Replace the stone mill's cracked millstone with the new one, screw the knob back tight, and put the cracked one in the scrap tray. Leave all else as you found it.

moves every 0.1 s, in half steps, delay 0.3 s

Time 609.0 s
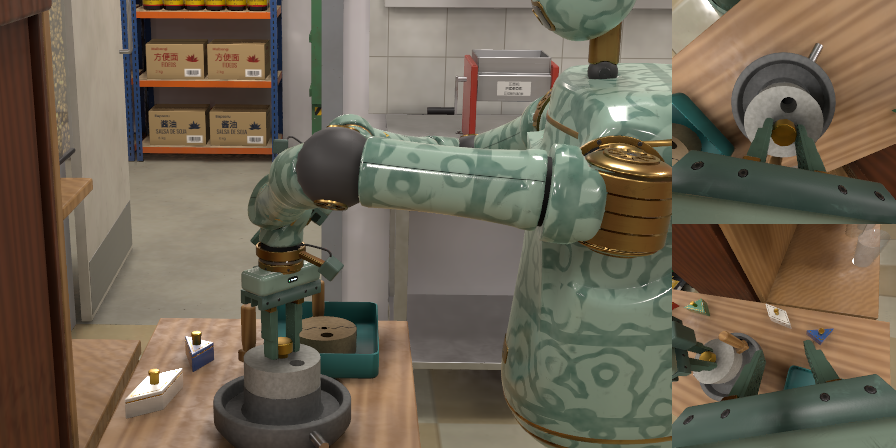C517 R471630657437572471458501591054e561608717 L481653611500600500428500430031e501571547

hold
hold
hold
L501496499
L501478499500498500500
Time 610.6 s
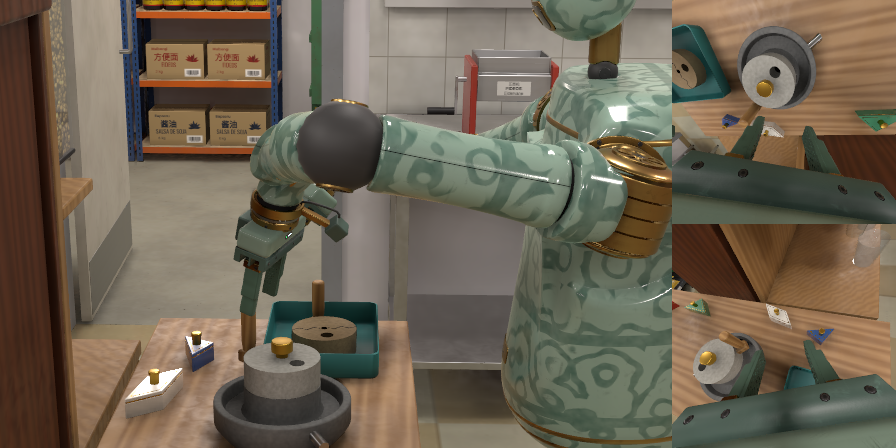C517 R471630657437572471458501591054e561608717 L473629597478594524460514409053e503559517

L475484456520488522500
L484490473513492515500
L491494489
hold
hold
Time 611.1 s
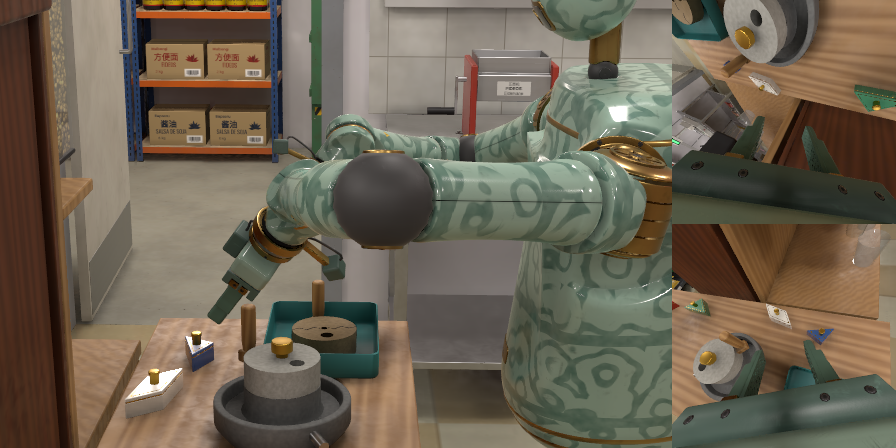C517 R471630657437572471458500591054e561608717 L463623581448573543468530410053e513566489

hold
hold
hold
hold
hold
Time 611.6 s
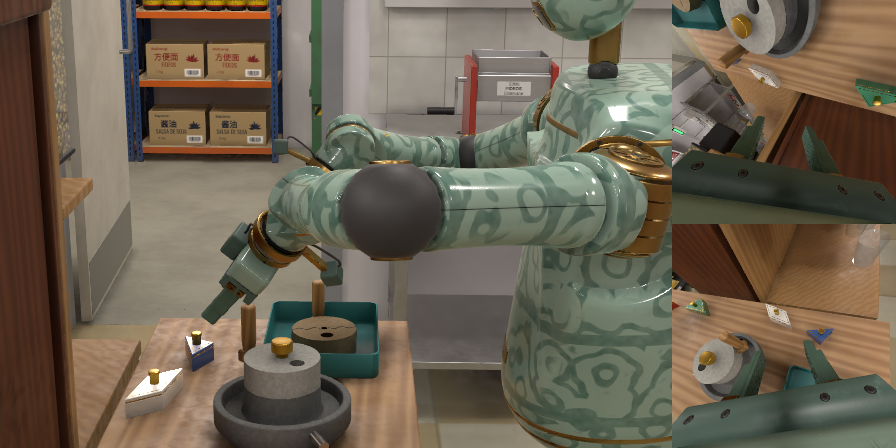C517 R471630657437572471458500591054e561608717 L463623580446572544468531410053e513566488

hold
hold
hold
hold
hold
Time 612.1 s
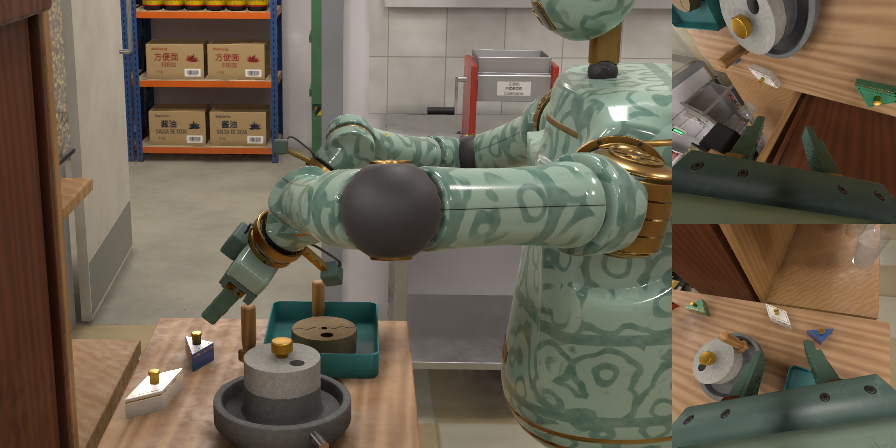C517 R471630657437572471458500591054e561608717 L463623580446572544469531410053e513566489

done
